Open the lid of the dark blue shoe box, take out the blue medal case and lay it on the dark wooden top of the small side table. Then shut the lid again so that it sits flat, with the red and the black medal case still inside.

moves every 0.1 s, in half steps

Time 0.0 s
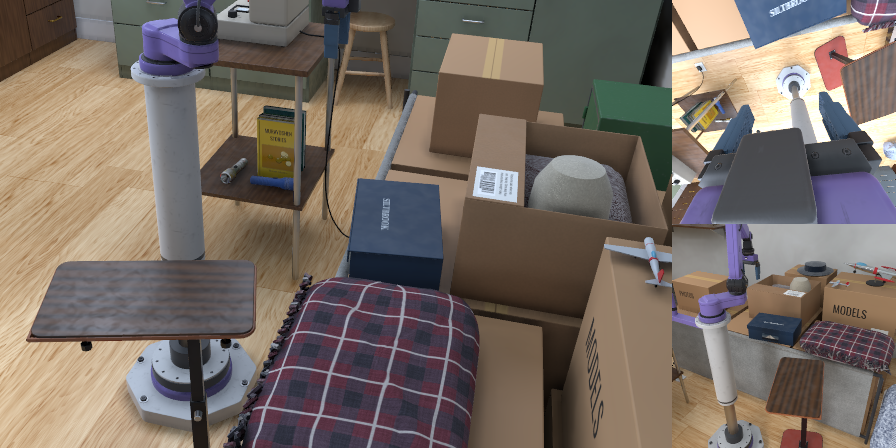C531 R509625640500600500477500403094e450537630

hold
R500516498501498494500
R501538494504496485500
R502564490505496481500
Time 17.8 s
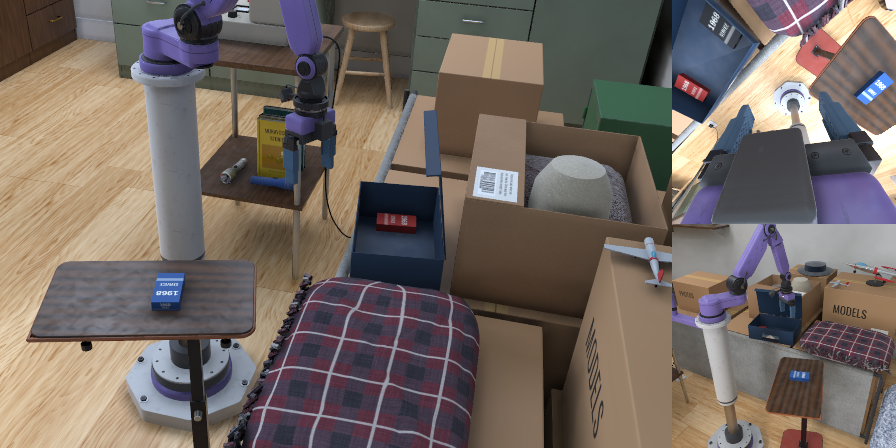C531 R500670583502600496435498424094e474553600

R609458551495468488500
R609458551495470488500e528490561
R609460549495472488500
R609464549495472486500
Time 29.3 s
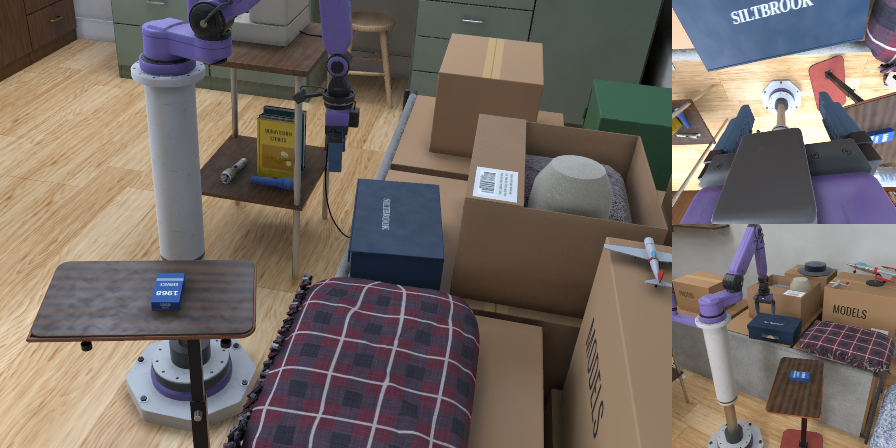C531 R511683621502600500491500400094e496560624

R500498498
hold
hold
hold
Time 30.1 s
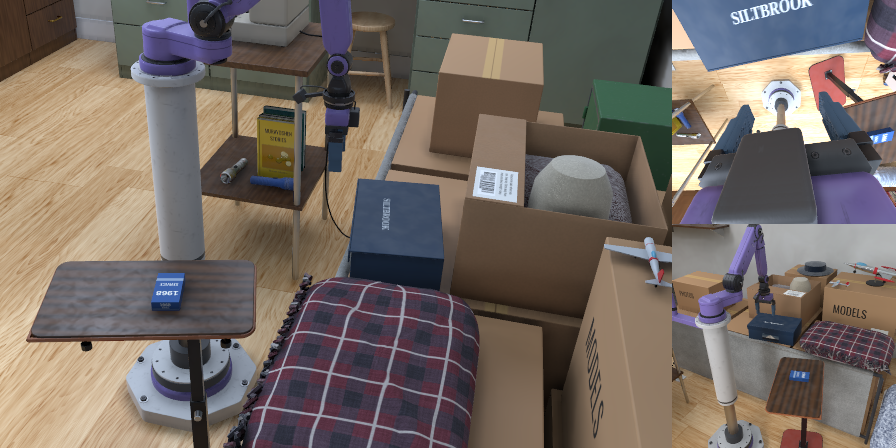C531 R512683620502600500491500400094e496560624

hold
hold
hold
hold
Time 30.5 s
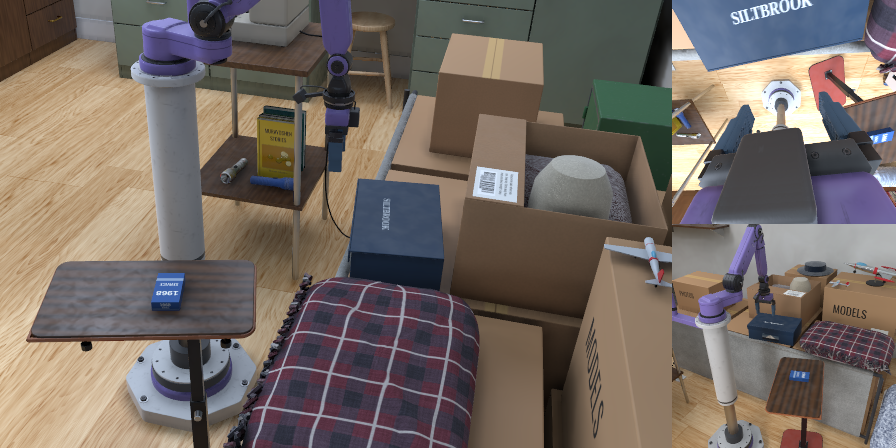C531 R512683620502600500491500400094e496560624

done
